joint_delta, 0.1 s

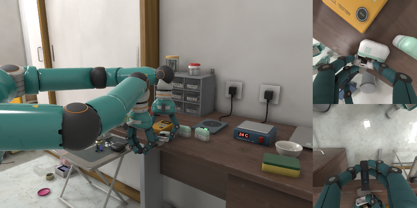R joints 117 27 -63 72 81 -93 -69, 569 76 11, 3 10 -99, -74 67 4, 13, tips 0 -17 145, 12 13 146, -12 14 146. L joints 113 50 -63 62 -89 94 28, 655 160 18, -5 -12 -99, 98 -18 -3, 37, tips 0 28 145, 12 -31 147, -12 -20 145. Torso joints 272. Camera 536 -670 365, 11 96 -25, 99 -11 0

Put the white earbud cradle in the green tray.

R500500500500500500500487t500525488i500479490m500479491 L504499501501501503503485t500493499i500510499m500500501
